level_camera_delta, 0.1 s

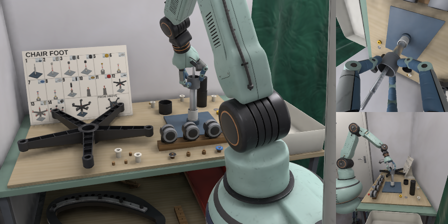R 83 369 1141, 25 88 40, -97 23 10, 44, tips 0 -34 146, 19 11 143, -29 18 147. Base. Camera 581, -1 40 92, 100 2 0

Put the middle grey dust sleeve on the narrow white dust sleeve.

R500529500500500500485t500510497i500500500m509487496 B500500500
